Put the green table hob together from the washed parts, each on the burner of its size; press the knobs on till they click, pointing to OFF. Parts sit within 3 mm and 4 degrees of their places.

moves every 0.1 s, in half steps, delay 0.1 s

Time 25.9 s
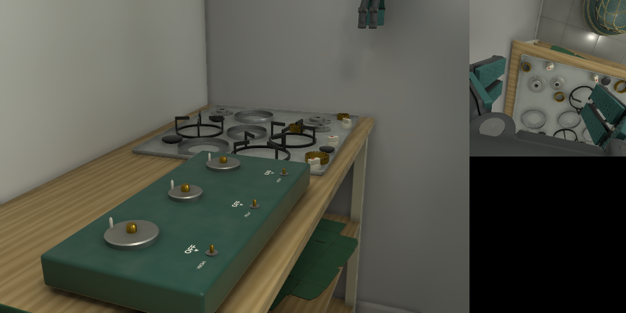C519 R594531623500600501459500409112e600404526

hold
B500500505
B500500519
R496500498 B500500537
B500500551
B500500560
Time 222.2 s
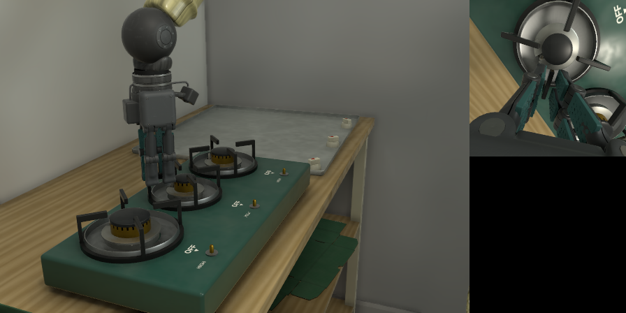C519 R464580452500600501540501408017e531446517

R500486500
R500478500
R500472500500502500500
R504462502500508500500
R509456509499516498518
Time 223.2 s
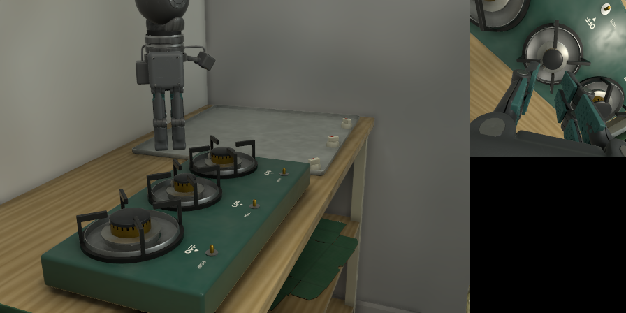C519 R469565457500600500516500401035e538432520

R538492537500538497500
R538496537500538497500
R538498537500536500500
R538500537500536500500
R538502537500538500500e522472504
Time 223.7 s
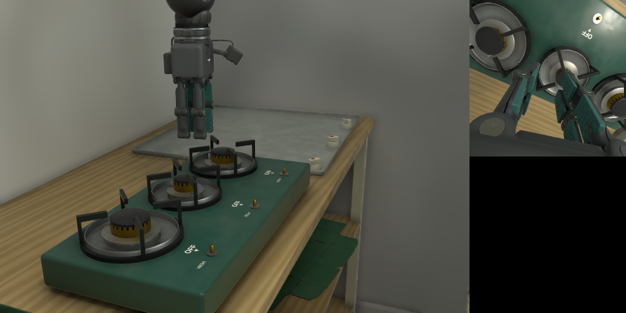C519 R480563468500600500477500403035e546420521

R538504537499538498500e521474502
R538506539500536497500e520474498
R538504537502536499500e521472495
R540504535500538500500e521474492
R538504537500538500500e523474491
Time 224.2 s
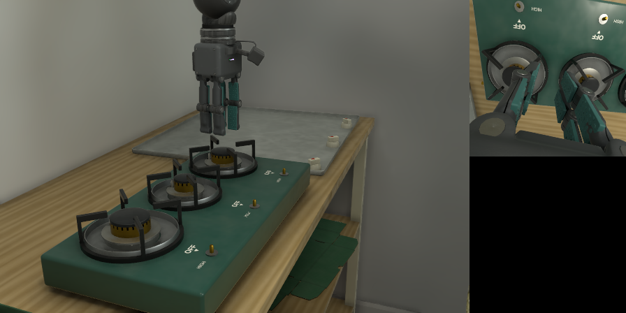C519 R490564478500600500447500415035e552413521

R538506537502536499500
R538506539502536499500
R537504538500536500500
R538504537500538500500
R539504538500538500500
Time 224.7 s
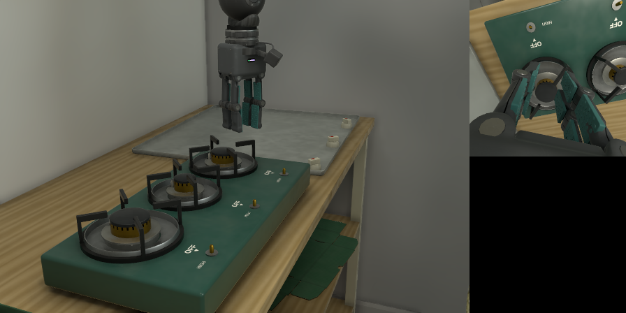C519 R501565489499600500419499442035e557406518

R539506538500536497500
R538504537500536497500
R538506537500538500500
R538506537500538500500
R538504537502536499500
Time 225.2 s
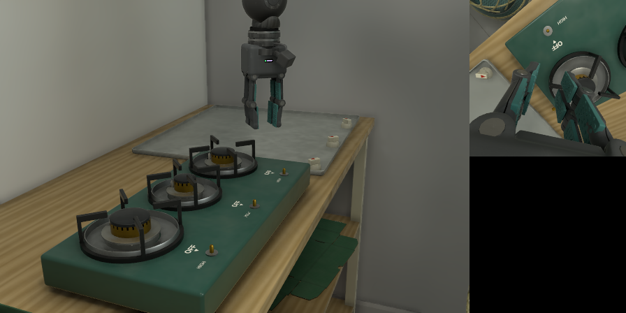C519 R511567499500600500404500471035e562402516

R538504539502536499500e511490502
R537506538500538500500
R537506538500538500500
R539504538502536499500
R540504535502536499500
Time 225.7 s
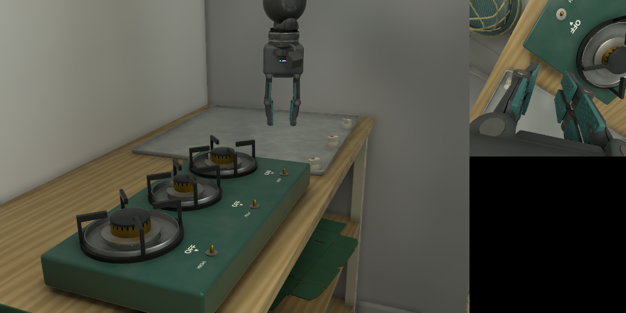C519 R523568510499600500400499509035e565399516

R538506537500538500500
R538508539500538500500
R538510539502536499500
R535512536502536499500
R536518533502538499500
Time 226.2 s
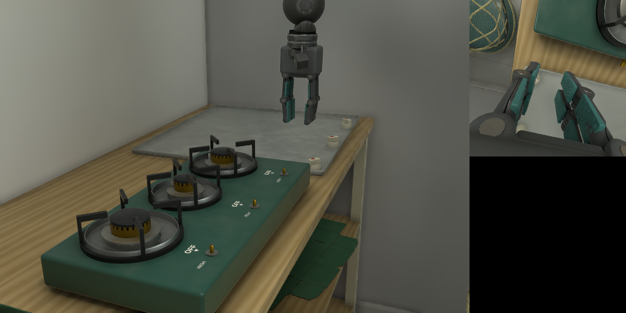C519 R533570521499600501410499543035e567397518

R533524533500538500500
R531532530500538500500
R526538526500538500500
R517540517502536499500
R513540511502536499500
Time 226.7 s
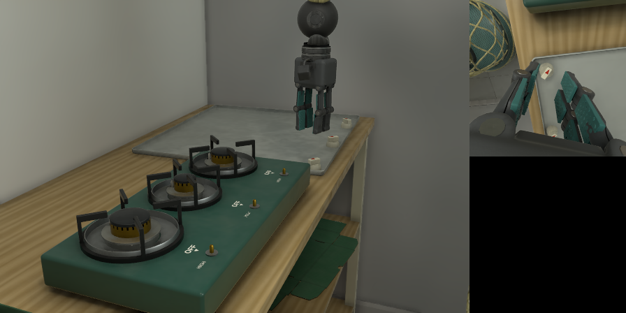C519 R541579528500600501431499573035e562402523

R509534506500534500500
R505526504500530500500
R501518502500520500500
R499510498500512500500
R500504497500506500500
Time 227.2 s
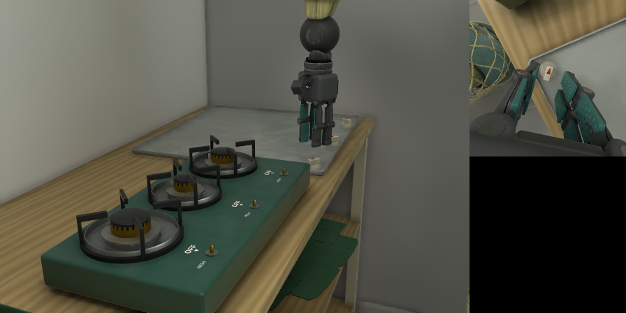C519 R543586530500600501452499588035e556409525

hold
R500500500
hold
hold
hold
R501518502
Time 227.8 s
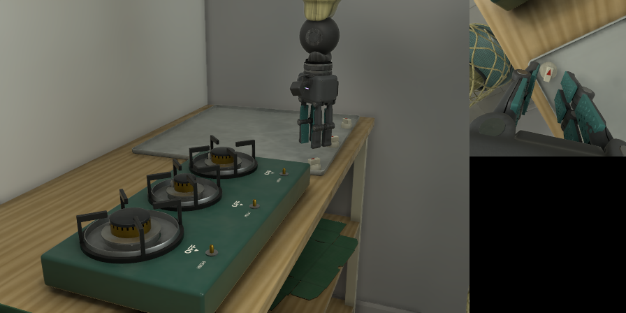C519 R543587530500600501454499589035e555410526

R501534504500498500500
R500538503
R500534500
R502526499
R502518499
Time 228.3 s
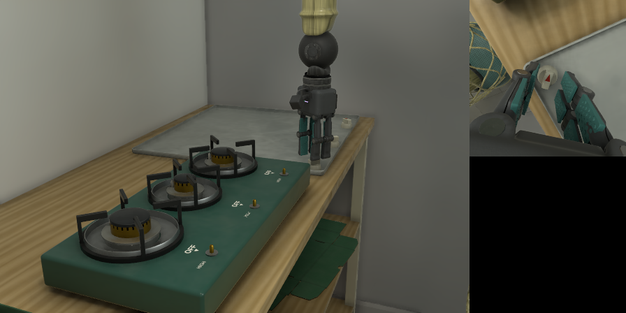C519 R542594530500600501453499588035e549417529

R500514500
R500512500
R500506500
R500502500
R502500499500500500465
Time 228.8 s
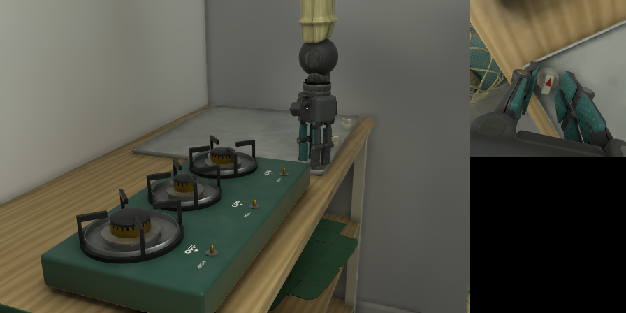C519 R543598530500600501453499588035e547420530

hold
hold
hold
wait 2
R500496500
R500492500
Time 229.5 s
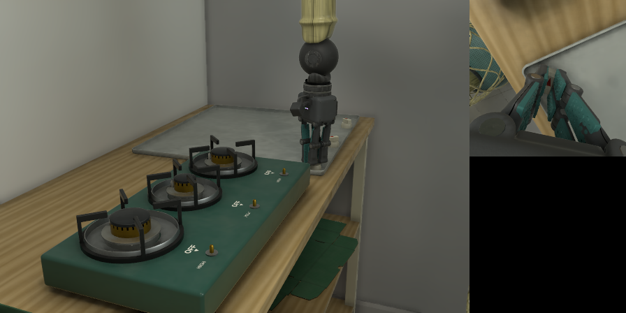C519 R543598530500600501453499588011e547421530

R500486500
R500480500
R499474498500492500500
R500470497500484500500
R499466496500476500500
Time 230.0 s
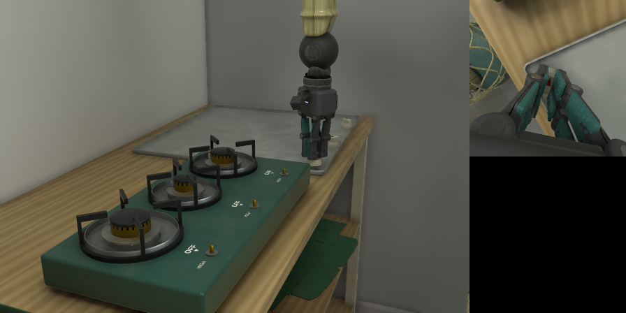C519 R543594530500600501451499587011e550416529

R498466494500468500500
R496466491500464500500
R495468486500462500500
R493468483500460500500
R492472479500460500500
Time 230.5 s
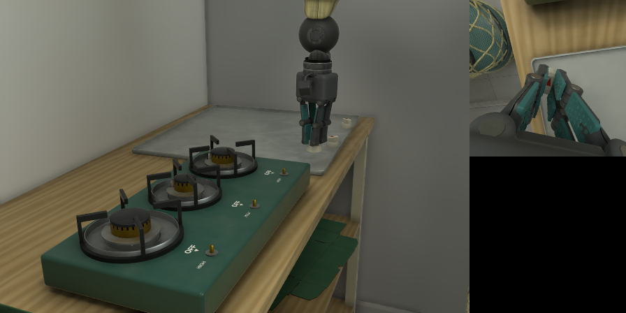C519 R542585528500600501427499569011e556408525

R490474475500460500500
R489478474500462500500e517482486
R488480472500462500500e516484488
R488482469500462500500e514488488
R488484469500460500500e509490489
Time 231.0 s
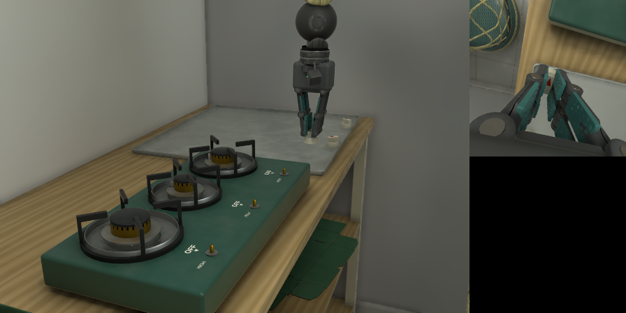C519 R539578522500600501407499537011e561403520

R488486469500460500500e507490490
R487488468498462501500e506494491
R487490468498462501500e505496494
R488492466500462500500e504496495
R488492466500462500500
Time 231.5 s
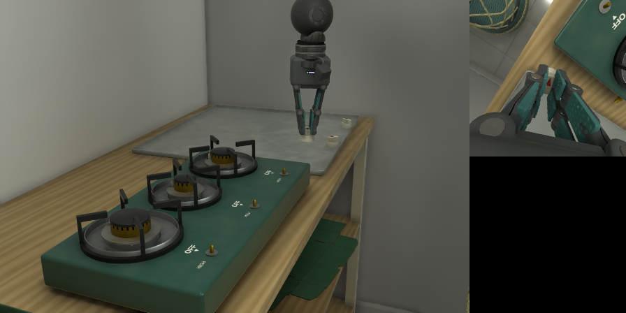C519 R535575513499600501400499501011e563400516

R486494466498462501500
R486494466498462501500
R486496466500460500500
R487496468500460500500
R488496466498462501500
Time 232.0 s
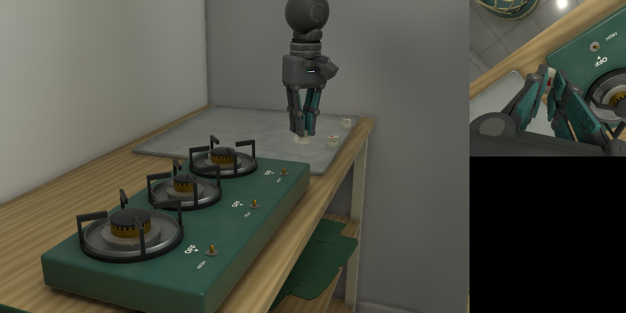C519 R532573504499600500406499465011e564400514

R487496468498462501500
R486496466500462500500
R486496466500462500500
R487496465501460502500e493506505
R487496468500460503500e493506507
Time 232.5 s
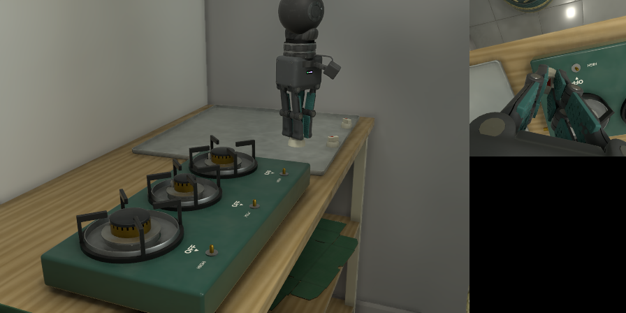C519 R528572496500600500423500436011e562401514

R487496468498462501500e493508507
R487496468500462500500e491510511
R486496466500462500500e491510511
R486496466500462500500e489512513
R487498468500462500500
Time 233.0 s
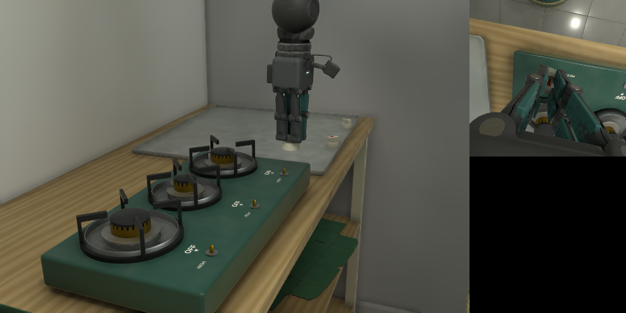C519 R524571487499600500452500412011e560403516

R488498466498460501500
R486496466498460501500
R487496468500462500500
R487496468500462500500
R486496466498462501500
